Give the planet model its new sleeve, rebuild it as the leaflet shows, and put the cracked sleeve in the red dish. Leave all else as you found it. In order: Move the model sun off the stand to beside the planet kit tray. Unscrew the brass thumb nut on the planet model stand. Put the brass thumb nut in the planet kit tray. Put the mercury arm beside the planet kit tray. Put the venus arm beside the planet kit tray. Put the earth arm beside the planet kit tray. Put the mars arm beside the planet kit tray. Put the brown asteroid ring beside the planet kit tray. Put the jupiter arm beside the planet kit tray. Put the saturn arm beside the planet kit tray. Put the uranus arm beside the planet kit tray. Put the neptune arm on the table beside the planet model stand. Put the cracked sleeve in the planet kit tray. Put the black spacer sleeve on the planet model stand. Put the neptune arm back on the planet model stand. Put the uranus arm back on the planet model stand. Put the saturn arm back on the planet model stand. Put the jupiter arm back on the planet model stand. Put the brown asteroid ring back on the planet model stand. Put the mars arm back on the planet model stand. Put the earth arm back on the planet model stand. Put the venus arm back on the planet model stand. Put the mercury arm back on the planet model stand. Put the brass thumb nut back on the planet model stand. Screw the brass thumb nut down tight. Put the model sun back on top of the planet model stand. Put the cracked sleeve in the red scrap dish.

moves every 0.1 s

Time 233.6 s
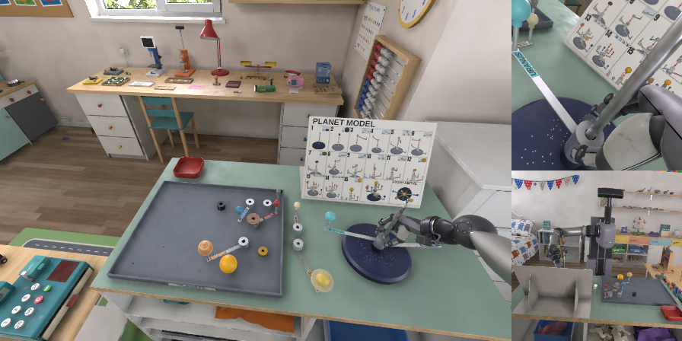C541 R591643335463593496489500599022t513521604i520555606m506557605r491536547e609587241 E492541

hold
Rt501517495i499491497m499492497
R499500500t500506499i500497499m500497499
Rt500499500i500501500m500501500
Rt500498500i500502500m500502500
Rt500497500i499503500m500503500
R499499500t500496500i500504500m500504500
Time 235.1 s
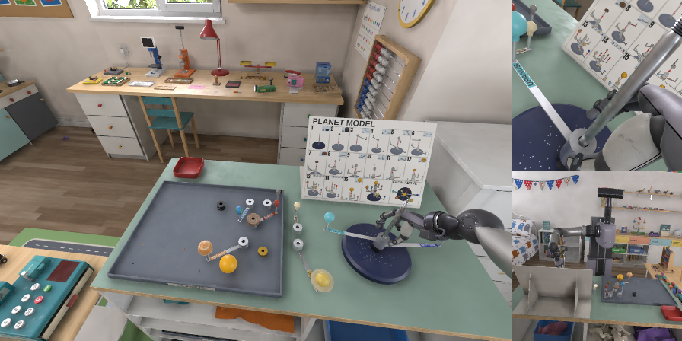C541 R591637335463593496489500599040t512513604i520565606m505565605r491534555e609587241 E492541

R499446499
R499441499r500500501
R499441500
R499440500
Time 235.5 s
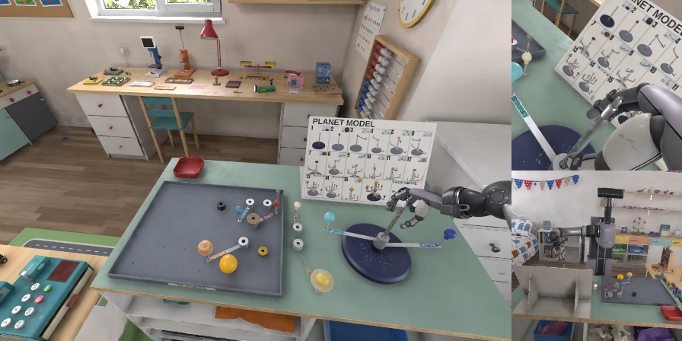C541 R591616335463593496489500599040t512513604i520565606m505565605r491534556e610586240 E492541

R498440500
R496440500500501500500
R491446500499504500500
R474473500499513500500
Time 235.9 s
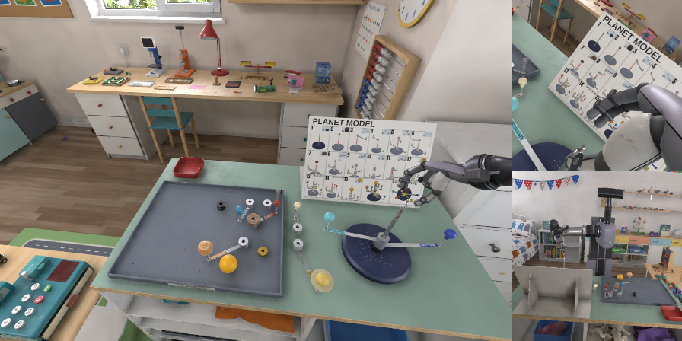C541 R589596335462593497492500600040t512513604i520565606m505565605r491534556e609583244 E492541

R455504500499522500500
R441527500500528500500
R436536500501530500500
R434539500501531500500
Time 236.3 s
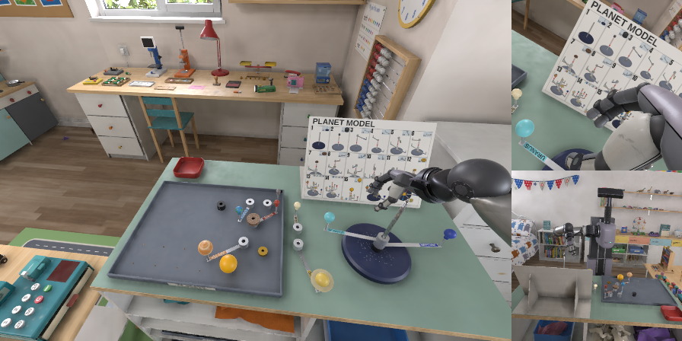C541 R569605335465593509526501597040t512513604i520566606m505565605r491534556e609584242 E492541

R434540500501532500500
R434540501501532501500
R435540501501532501500e480484568
R437541501501531501500
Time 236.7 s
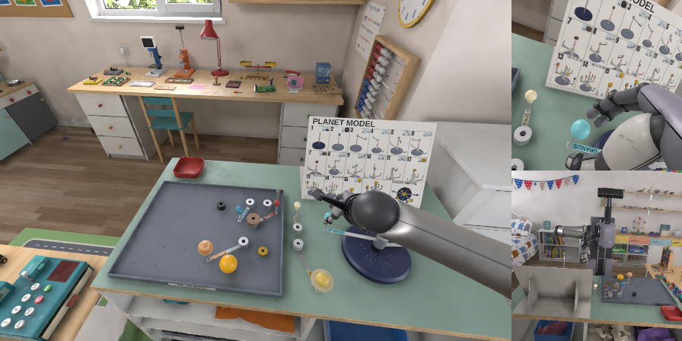C541 R546620336471593522561500579040t512513604i520565606m505565605r491534556e606579258 E492541

R442544501501529501500
R454548501501523500500
R468551500501516500500
R482549499500509500500
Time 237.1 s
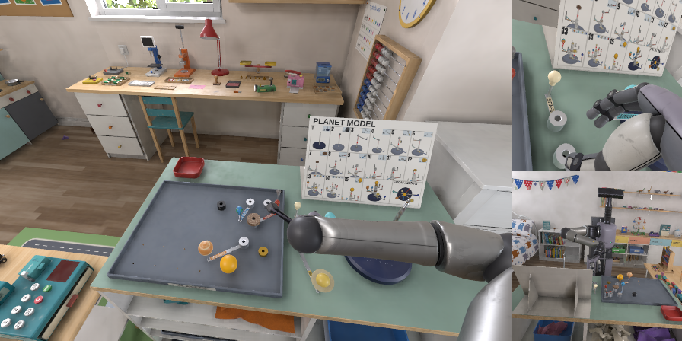C541 R531638336478593530580500561040t512513604i520565606m505565605r491534556e592579282 E492541

R491542499
R497527499
hold
hold
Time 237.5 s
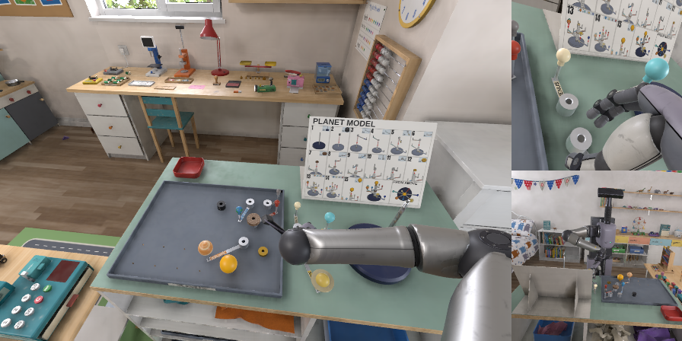C541 R530647336478593530581500559040t512513604i520565606m505565605r491534556e588583286 E492541

hold
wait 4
R499498499
hold
hold
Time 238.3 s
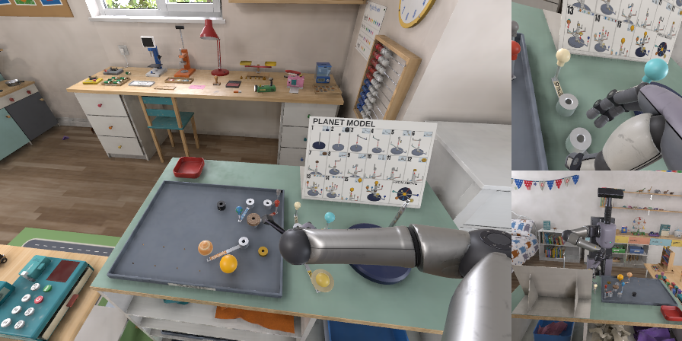C541 R530647336478593530581500559040t512513604i520565606m505565605r491534556e588583286 E492541

hold
R505509503
R509517507
R511524508
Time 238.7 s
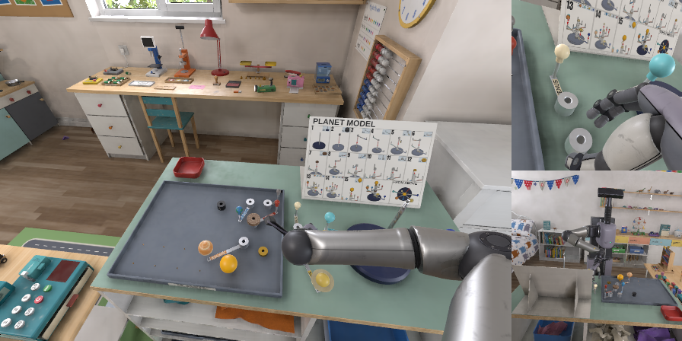C541 R532650338478593530581500559040t512513604i520565606m505565605r491534556e588583286 E492541

R509523506
R505522503
R502519501
R500512500
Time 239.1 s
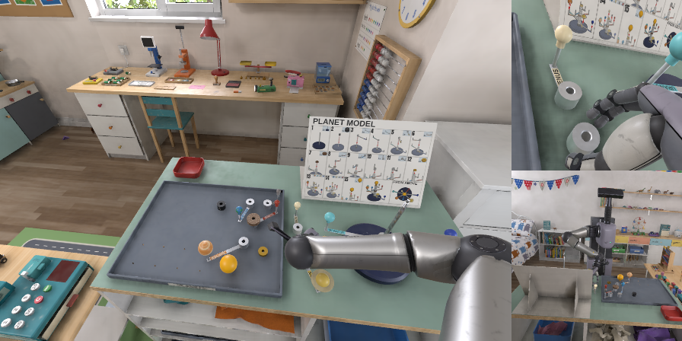C541 R534658339478593530581500559040t512513604i520565606m505565605r491534556e588586286 E492541

hold
R499501499
Re502504498
hold
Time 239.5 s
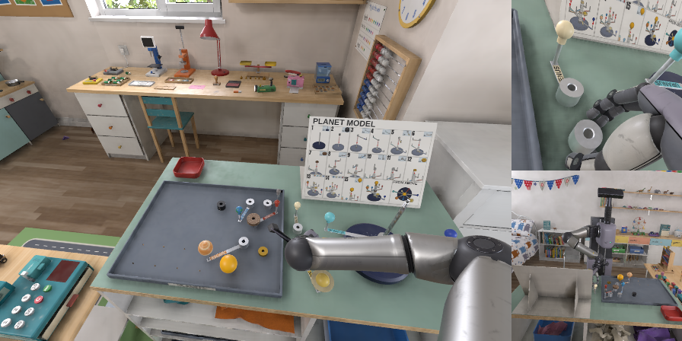C541 R534659339478593530581500559040t512513604i520565606m505565605r491534556e587587286 E492541

hold
hold
Rt500504500i500495500m500496500
Rt500505500m500495500
Rt500505500i500495500m500495500
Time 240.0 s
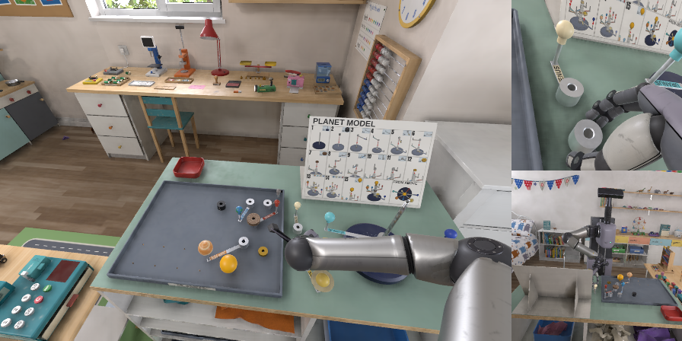C541 R534659339478593530581500559035t512515604i520562606m505563605r491534556e588588286 E492541

Rt500505500i500494500m500495500
Rt500504500i500494500m500495500
Rt500504500i500494500m500495500
Rt500499500i500498500m500495500
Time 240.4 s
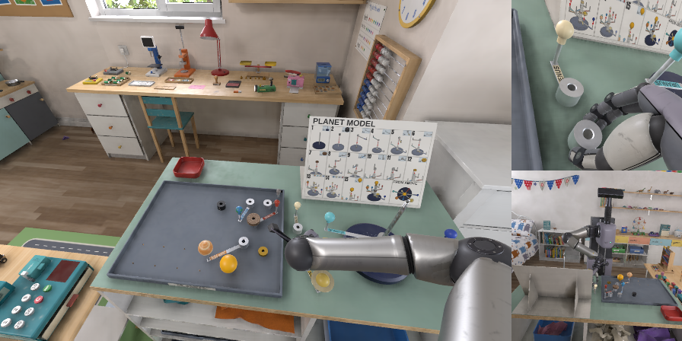C541 R534659339478593530581500559026t512519605i520557606m505558606r491534556e588588286 E492541

Rt501508499i500496499m500497499r500500499
Rt502517495i499492497m500494497r500500497
Rt502525492i499489496m499491495
R499497500
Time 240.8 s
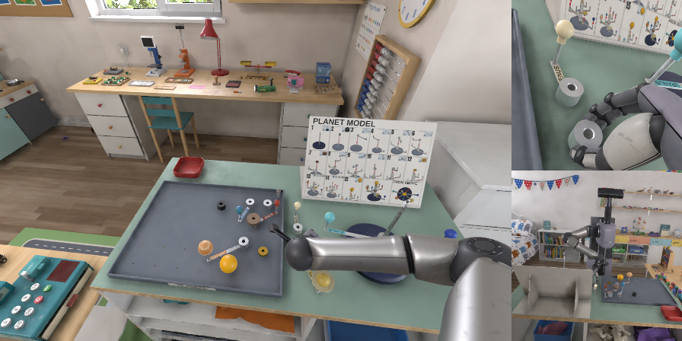C541 R534659339478593530581500559022t513521604i521556605m505556605r491534553e588588286 E492541

R499485500i498488497m499489496r500500498
R499470500r500500498
R500456499r500500498
R501447499
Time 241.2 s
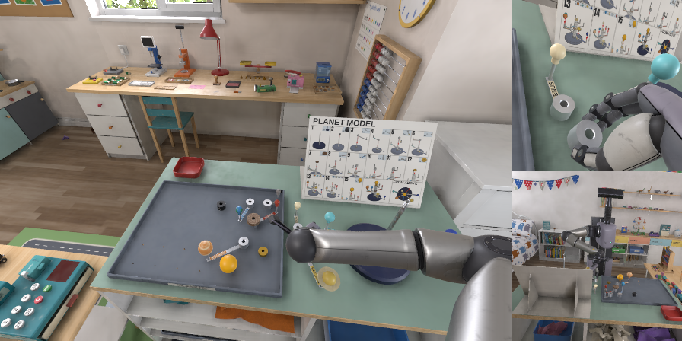C541 R534648339478593530581500559022t512522604i520556606m504556605r491534551e589584284 E492541

R506441499500498500500t503521493i498487496r500500498
R513440498500496500500
R526442497500493500500
R538445496500489500500m501490496r500501498
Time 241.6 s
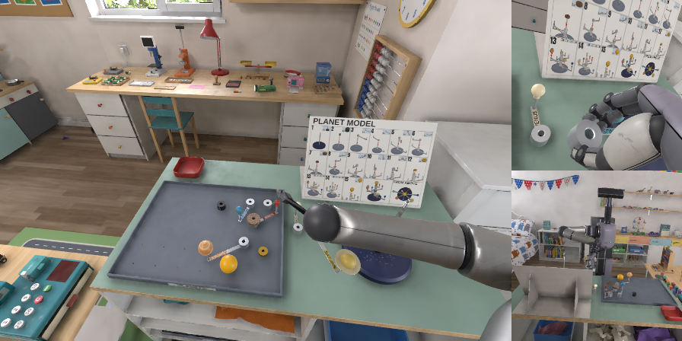C541 R541627338476593528577500564022t512522604i521556606m504556605r491534549e597577276 E492541

R549449496500486500500
R555453495500484500500
R558455495500484500500
R558456495501483500500r500501499
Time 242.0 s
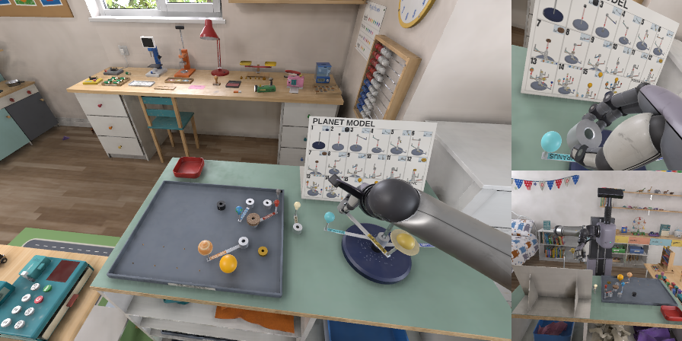C541 R560610337471593523564501577022t512521604i521556606m505556605r491535548e607579254 E492541

R557456496501483499500
R557456496500483499500
R557456496500484499500
R554461496500484500500
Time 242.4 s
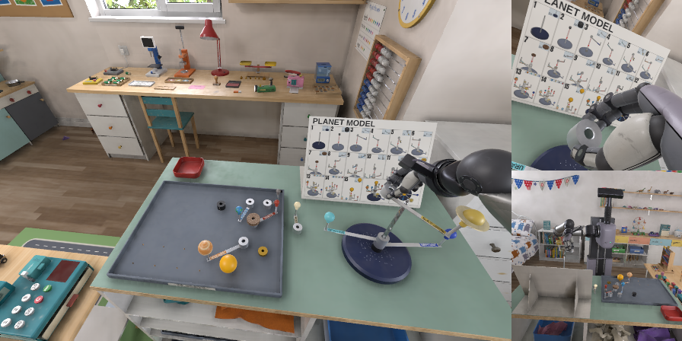C541 R581595336466593517547500588022t512521604i521556606m505556605r491536547e609584242 E492541

R542480496500487500500e501501492
R528499497500491499500e501500490
R514508498e500502493
Re500502497
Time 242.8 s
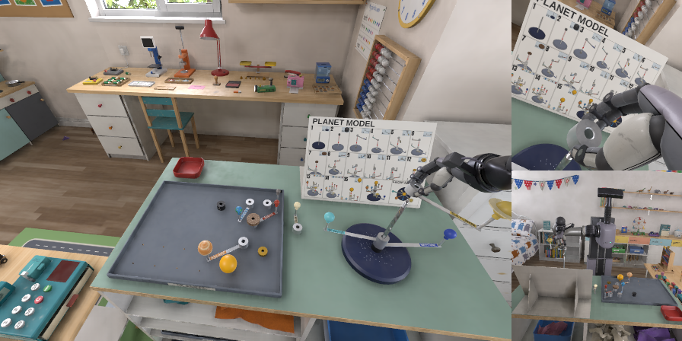C541 R591593334465593514537500593022t512521604i521556606m505556605r491536547e610585239 E492541

R500501500
hold
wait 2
Ri497486495
R498499500
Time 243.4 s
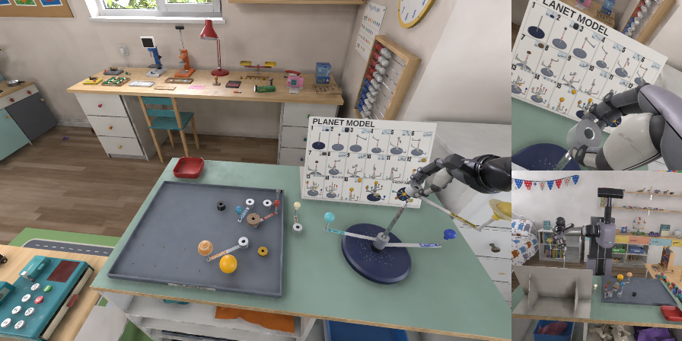C541 R591594335465593514537500593022t512521604i521556606m505556605r491536547e610585239 E492541

hold
hold
hold
R499509500
R500518500
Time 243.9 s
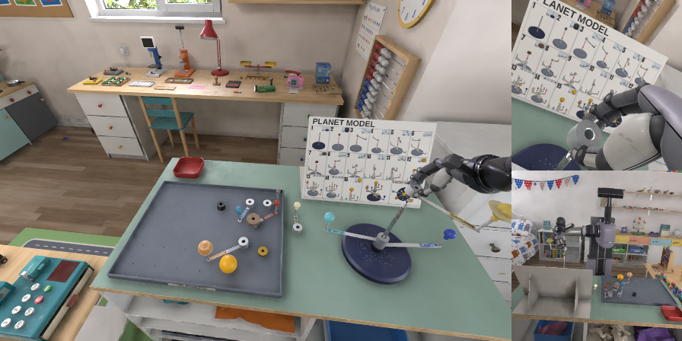C541 R591595335465593514537500593022t512521604i520555605m505556605r491536547e610585239 E492541

R500526499
R499527499
R499530499
R499532500
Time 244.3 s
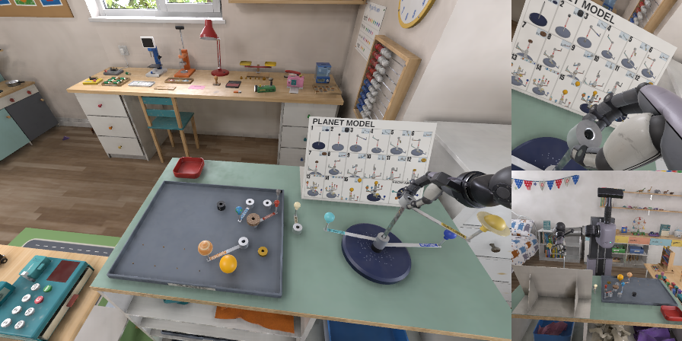C541 R591605334465593514537500593022t512521604i520555605m505556605r491536547e610587236 E492541

R499539500t504522493
R499545500
R499549499
R499549499
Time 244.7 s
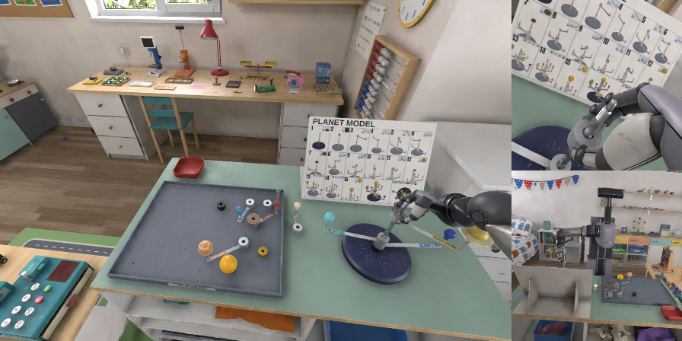C541 R591620335465593514537500593022t513521604i520555605m505555605r491536547e609589233 E492541

R499547499
R499542499
R499533499
R499522499
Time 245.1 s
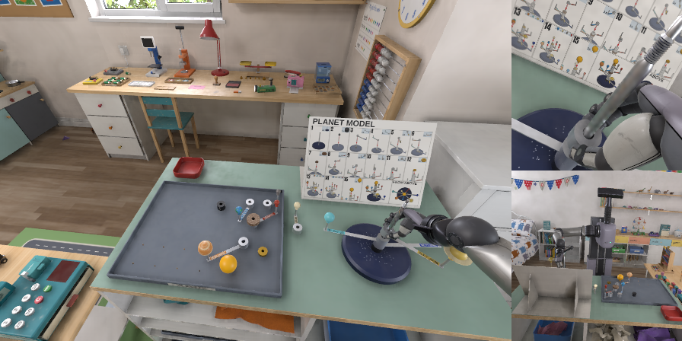C541 R591636334465593514537500593022t513521604i520555605m505556605r491536547e609589232 E492541

R499511499
hold
hold
hold
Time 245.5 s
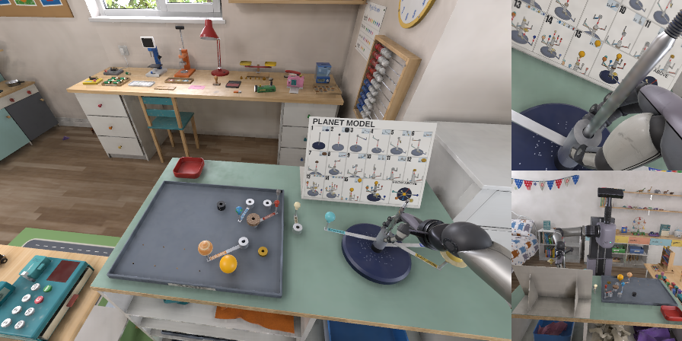C541 R591638335465593514537500593022t514521604i520556605m505556605r491536547e609589232 E492541

hold
Rt502522493m500491498
Rt501512497i499493498m500496499
Rt501500500i500499500m500499500
Rt500498500i500501500m500501500
Rt500497500i500502500m500503500
Rt500496500i499503500m500504500
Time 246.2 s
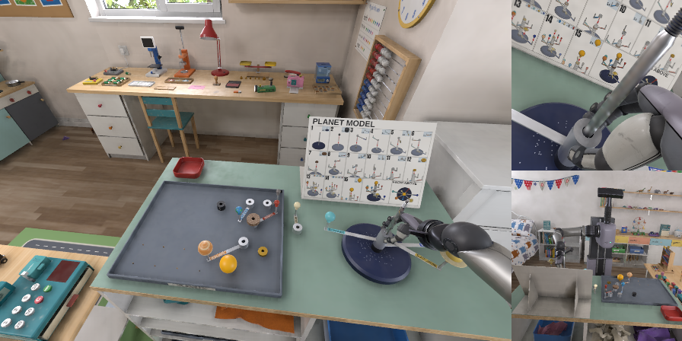C541 R591639334465593514537500593027t514518604i521558606m505558605r491536547e609589232 E492541

R498499500t500493500i499508500m500508500r500499502
Rt499494500i499509499m500508500r500499504
Rt499497500i500506499m500505500r500499504
Ri500502500r500499505
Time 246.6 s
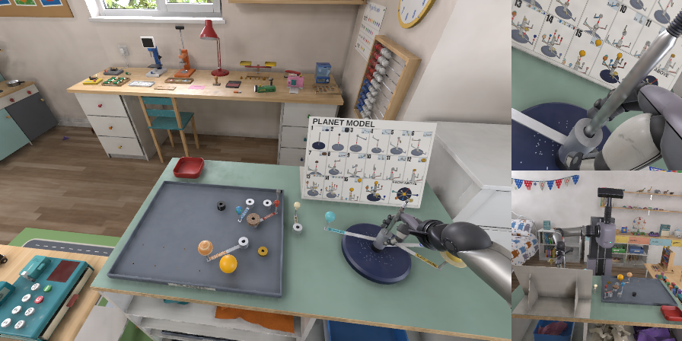C541 R591639334465593514537500593041t513513604i520566605m505566605r491535551e609589233 E492541

Ri500499500r500499504
R499491500r500499504
R499477500
R499461500
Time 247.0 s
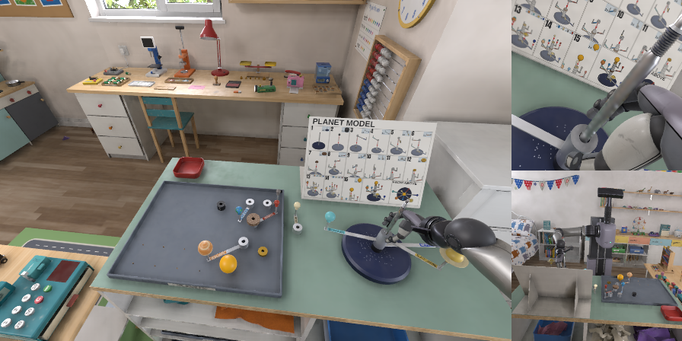C541 R591634334465593514537500593040t513513604i520565605m505566605r491534555e609589232 E492541

R499448500
R499441500
R499439500
R499439500
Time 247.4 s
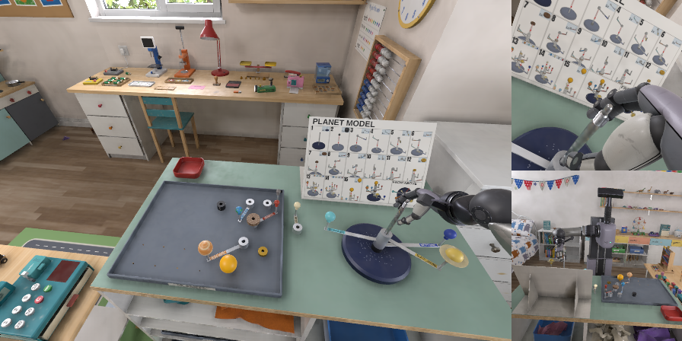C541 R591613335465593514537500593040t513513604i520565605m505566605r491534555e609589233 E492541

R499439500
R489448501500498500500
R472463501500495500500
R453486501500492500500
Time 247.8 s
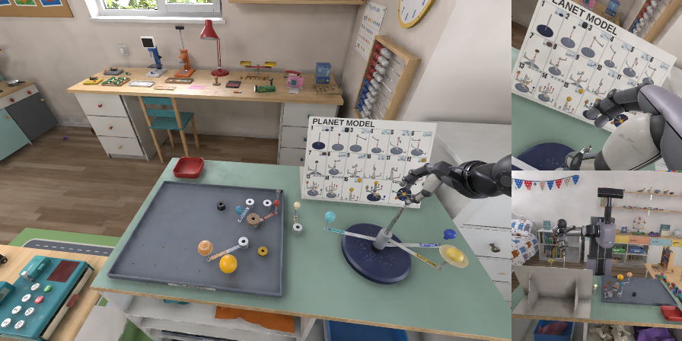C541 R586596335465593513534500594040t513513604i520565605m505566605r491534555e610586239 E492541

R440509501500489500500
R433525501500488500500
R430532502500487500500
R429533502500487501500
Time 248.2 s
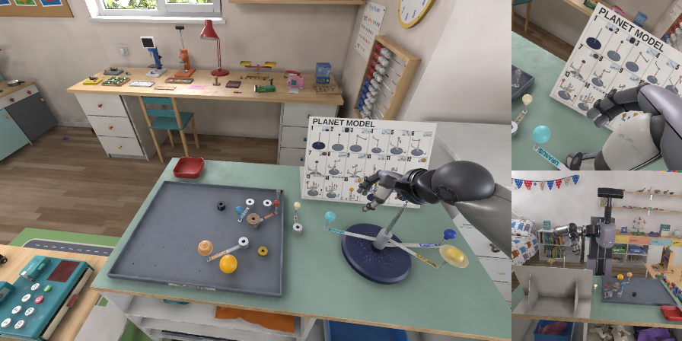C541 R562605335464593508520500598040t513513604i520565605m505566605r491534555e609583244 E492541

R429533501500487501500
R429533501500488501500
R429533501500488500500
R429533501500487500500
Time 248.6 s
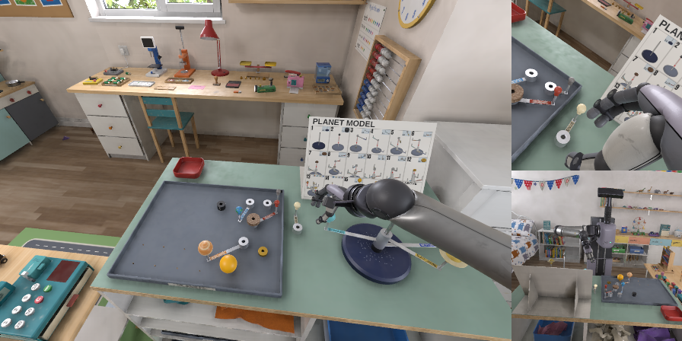C541 R537617335463593501504500600040t513513604i520565605m505566605r491534555e607579256 E492541

R429533501500487500500e480494550
R429533501500487500500e473497553
R429533501500488501500
R431533501500488501500
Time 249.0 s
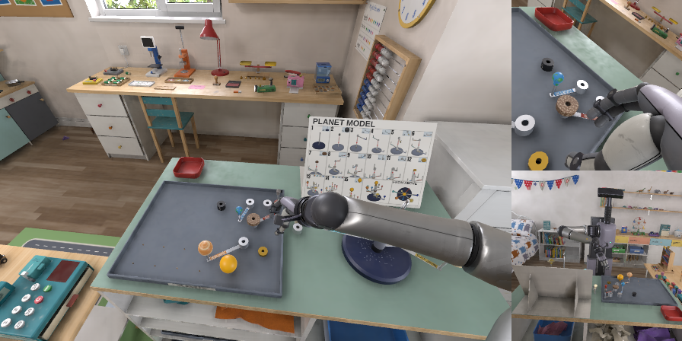C541 R511629335463593495488501599040t513513604i520565605m505566605r491534555e597577275 E492541

R433535501500488500500
R445536501501490500500
R464538501501494500500
R483531500
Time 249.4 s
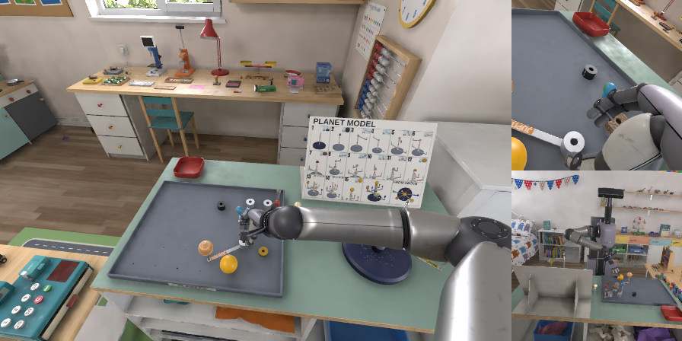C541 R494642335464593491477501597040t513513604i520565605m505566605r491534555e584580289 E492541

R494518500
hold
hold
hold
R498508505
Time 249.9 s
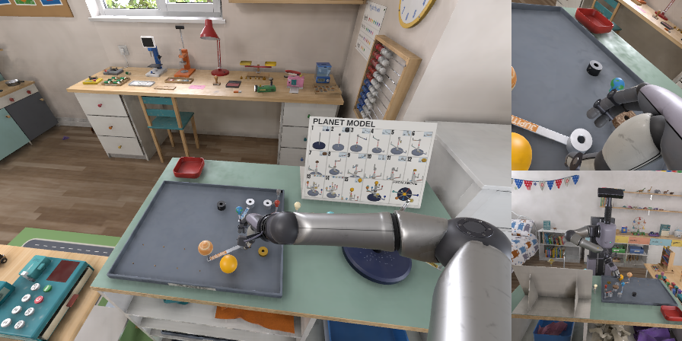C541 R493645335464593491477500597040t513513604i520565605m505566605r491534555e582582291 E492541

R497517511500499500500
R497523513
R497523511
R498522506
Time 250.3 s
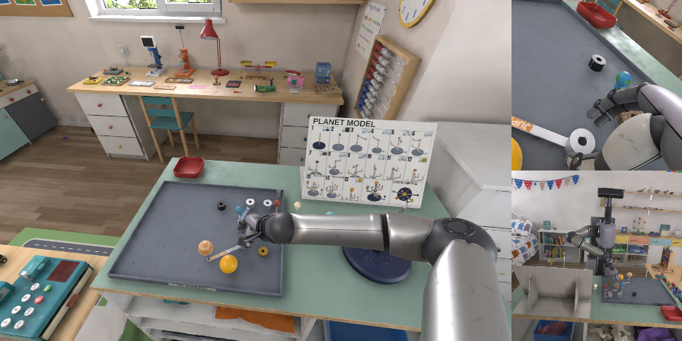C541 R492652339464593491476500597040t513513604i520565605m505566605r491534555e579585293 E492541

R499519502
R499512500
hold
hold
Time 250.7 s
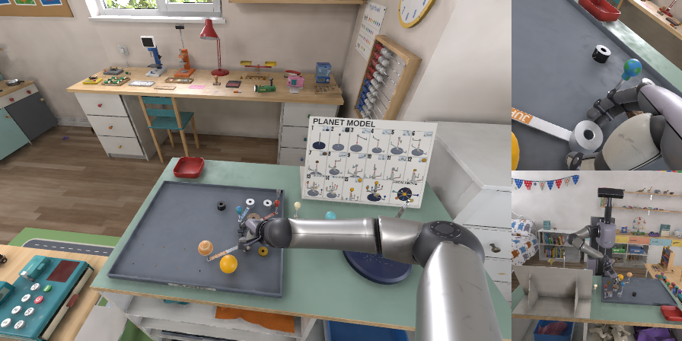C541 R492658340464593491476500597040t513513604i520565605m505566605r491534555e578588294 E492541

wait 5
R500500499
hold
hold
R499499499
hold
Rt500505500i500495500m500495500
hold
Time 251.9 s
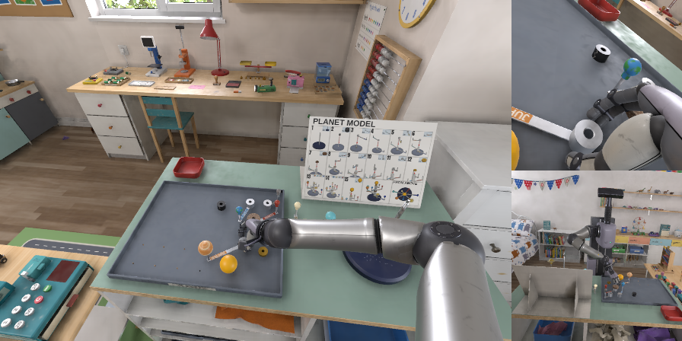C541 R492658340464593491476500597039t513514604i520565605m505565605r491534555e578588294 E492541

Rm500495500
Rt500504500i500496500m500495500
Rt500504500i500496500m500495500
Ri500496500m500495500
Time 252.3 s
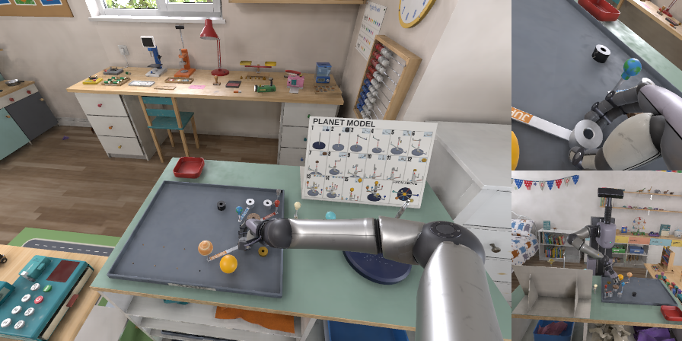C541 R492658340464593491476500597027t513519604i520559605m505559605r491534555e578588294 E492541

Rt500504500i500496500m500501500
Rt499500500i500500501m500499500
Rt500509498i499497499m500496498r500500499
Rt501516496i499493498m500491497r500500498
hold
Rt501516496i499493498m500491497r500500497
R499492499i499493498
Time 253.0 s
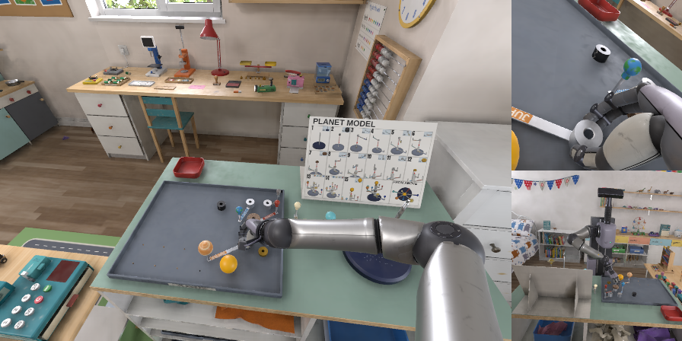C541 R492658340464593491476500597023t513521604i520556605m506557605r491534553e578588294 E492541

R499479499r500500498e506492497
R501464499r500500498
R505451499
R516446499t502518495i499492498m499491497r500501498
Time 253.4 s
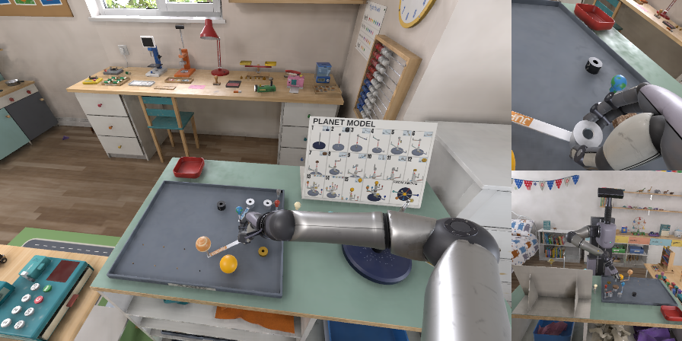C541 R493647340464593491477500597023t513521604i520556605m506557605r491534551e580583292 E492541

R530449497t502520494i499491498m499489497r500501498
R545456496500499500500t502523492i499490497m499488496r500501498
R556462496r500501498
R562467496500498500500m500489496
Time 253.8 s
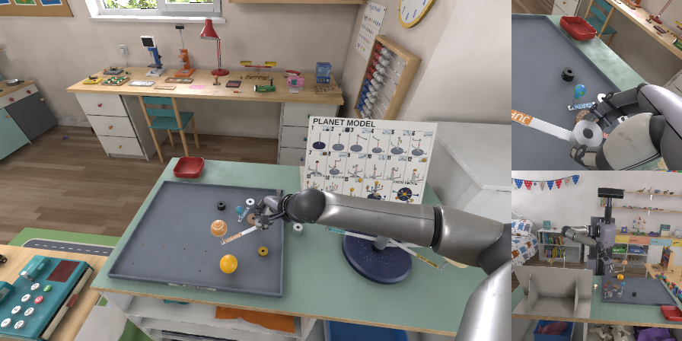C541 R508631339464593491476500597022t513522604i520556605m505557605r491535548e592575281 E492541

R563469495t502522493r500501499
R564469495
R564470495499498500500
R564470496
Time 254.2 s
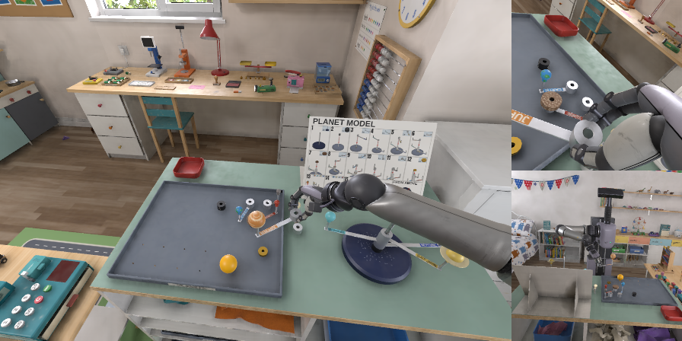C541 R530620338464593491475500597022t513522604i521556605m505557605r491536547e603576264 E492541

R565470496500498500500
R565469496
R565469496500498499500
R565469497
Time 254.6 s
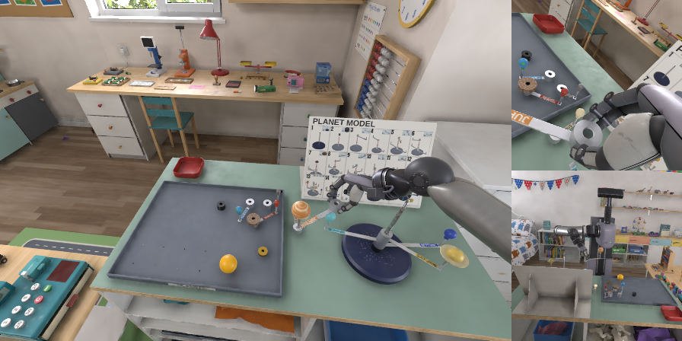C541 R554609337464593490473499596022t513522604i521556605m505557605r491536547e608580252 E492541

R565470497
R565470497499499500500
R564470496
R558474496499499500500
